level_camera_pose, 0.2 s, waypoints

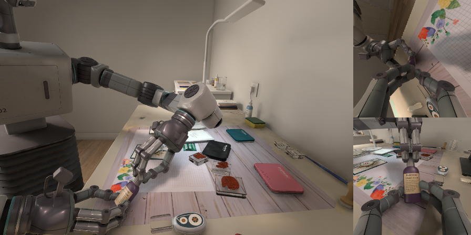R -123 300 298, 79 34 52, 56 -5 -82, 28, tips 0 -23 144, 12 21 146, -12 23 146. L -72 254 337, -57 67 -48, 51 75 43, 4, tips 0 11 145, 12 -10 145, -12 -9 146. Camera 328, 1 31 95, 100 -2 0
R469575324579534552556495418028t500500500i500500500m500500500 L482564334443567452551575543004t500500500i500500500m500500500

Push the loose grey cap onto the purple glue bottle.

R470575326579533552557495418014t500520493i500486496m500481493 L480567333443567453552574543000t500476487i500518492m500521490
